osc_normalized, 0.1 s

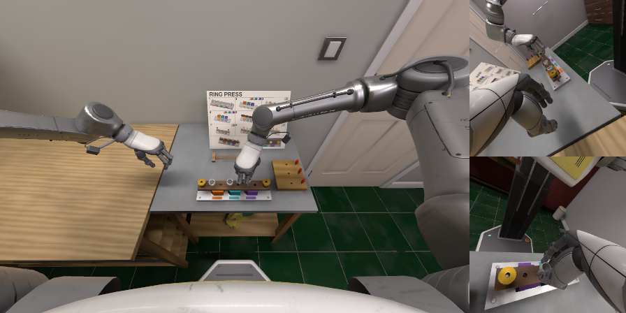R 449 -49 101, -1 0 -100, -82 57 0, 16, tips 16 34 134, 25 66 136, 7 66 135, -11 47 60. L 497 294 122, 0 0 -100, -1 100 0, 35, tips 14 -25 134, 26 -77 135, 7 -76 135, -11 -43 71. Base. Head 0 50. Camera 133 1 607, 64 0 -77, 0 -100 0

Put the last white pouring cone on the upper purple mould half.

[0.000, 0.000, 0.000, 0.000, 0.000, 0.000, 0.98, 0.000, 0.000, 0.000, 0.000, 0.000, 0.000, 0.000, 0.000, 0.000, 0.000, 0.000, 0.000, 0.000, 0.000, 0.000, 0.000, 0.000, 0.000, 0.32, 0.000, 0.000, 0.000, 0.000, 0.000, 0.000, 0.000, 0.000, 0.000, 0.000, 0.000, 0.000, 0.000, 0.000, 0.000, 0.000, 0.000]
